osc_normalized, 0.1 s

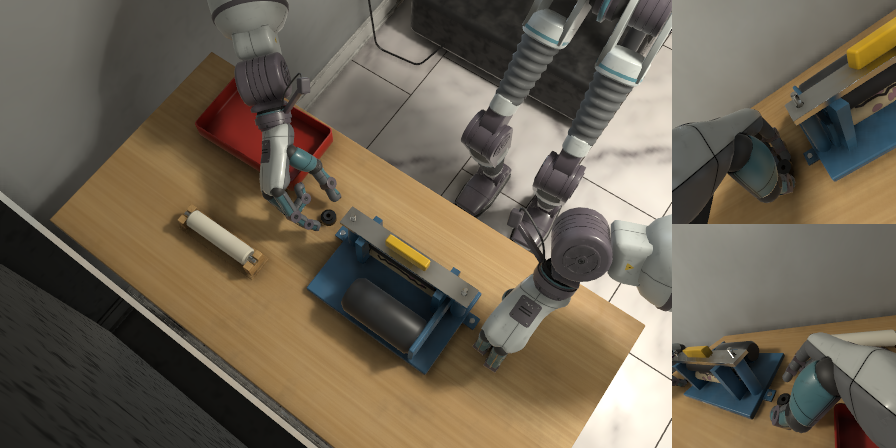R 614 -194 39, -7 76 -65, 100 9 0, 28, tips 22 25 153, 22 91 155, 9 54 93. L 623 187 21, 0 0 -100, -100 1 0, 21, tips 21 -36 153, 30 -79 154, 5 -77 153. Base. Camera 948 181 1142, -27 -28 -92, -60 80 -7

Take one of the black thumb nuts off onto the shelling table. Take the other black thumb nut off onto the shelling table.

[-0.001, 0.006, -0.014, 0.000, 0.000, 0.000, 0.61, 0.000, 0.000, 0.000, 0.000, 0.000, 0.000, 0.000, -0.001, -0.008, 0.000, 0.000, 0.000, 0.000, 0.000, 0.000, 0.90, 0.000, 0.000, 0.000, 0.000, 0.000, 0.000, 0.000, 0.000, 0.000, 0.000, 0.000, 0.000]
